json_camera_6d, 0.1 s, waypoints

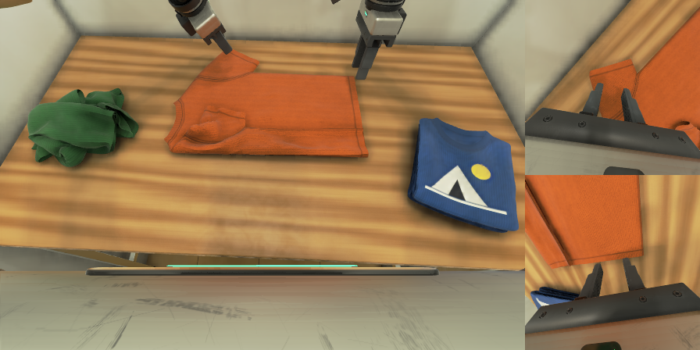R 217 -239 535, -1 57 82, 4 -82 57, 37. L -95 -317 569, 30 9 95, 46 85 -23, 34. Base. Head 0 63. Camera 1244, 0 -45 -89
{"right": {"position": [0.217, -0.239, 0.535], "rotation": [-0.999, -0.034, 0.018, 0.038, -0.818, 0.574], "gripper": 0.037}, "left": {"position": [-0.095, -0.317, 0.569], "rotation": [0.832, -0.511, -0.217, 0.465, 0.854, -0.233], "gripper": 0.034}, "base": [0.000, 0.000, 0.000], "head": [0.000, 1.101]}

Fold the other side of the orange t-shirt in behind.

{"right": {"position": [0.218, -0.248, 0.543], "rotation": [-0.999, -0.035, 0.016, 0.038, -0.844, 0.534], "gripper": 0.037}, "left": {"position": [-0.094, -0.329, 0.577], "rotation": [0.765, -0.601, -0.233, 0.579, 0.799, -0.159], "gripper": 0.034}, "base": [0.000, 0.000, 0.000], "head": [-0.002, 1.095]}
